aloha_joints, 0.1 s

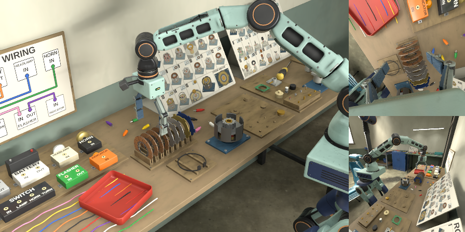R joints -8 52 34 64 -27 72 -36, 595 270 968, -1 0 -100, 97 -25 0, 119. Torso joints 355. Base. Camera -227 1211 1778, 52 -67 -53, -80 -60 -2
[-0.146, 0.903, 0.587, 1.117, -0.474, 1.254, -0.623, 0.86, 0.355, 0.000, 0.000, 0.000]

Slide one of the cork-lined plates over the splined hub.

[-0.178, 0.961, 0.583, 1.060, -0.498, 1.247, -0.666, 0.86, 0.355, 0.000, 0.000, 0.000]
